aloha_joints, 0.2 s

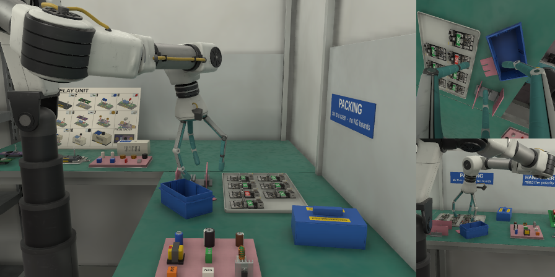R joints 64 48 -76 107 -113 78 71, 494 -114 893, 16 13 -98, -96 24 -13, 91, tips 0 -51 200, 45 26 200, -45 26 199. Torso joints 428. Camera 522 -1037 1162, -1 98 -20, 100 1 0
[1.115, 0.831, -1.322, 1.860, -1.967, 1.360, 1.238, 0.52, 0.000, -0.051, 0.200, 0.045, 0.026, 0.200, -0.045, 0.026, 0.199, 0.428]

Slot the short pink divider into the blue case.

[1.121, 0.802, -1.359, 1.828, -2.003, 1.288, 0.937, 0.52, 0.000, -0.052, 0.200, 0.044, 0.026, 0.200, -0.045, 0.025, 0.200, 0.428]
